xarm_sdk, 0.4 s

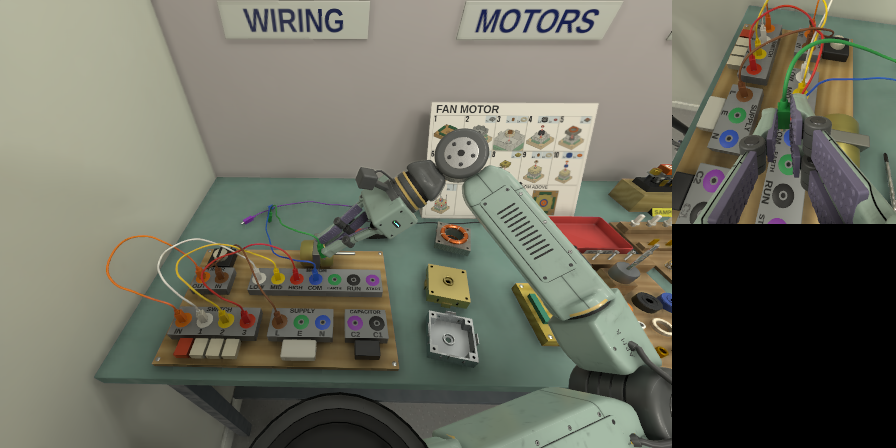R 555 18 156, -14 77 -63, 98 19 2, 10. Base. Camera 238 2 505, 73 2 -69, 2 -100 0
arm.set_servo_cartesian([555.3, 17.6, 155.5, 178.5, -51.0, 102.0])
arm.set_gripper_position(71)
base.move(0.0, 0.0, 0.0)

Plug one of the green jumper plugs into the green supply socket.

arm.set_servo_cartesian([480.5, 42.3, 98.0, 179.5, -50.8, 108.3])
arm.set_gripper_position(0)
base.move(0.0, 0.1, 0.0)
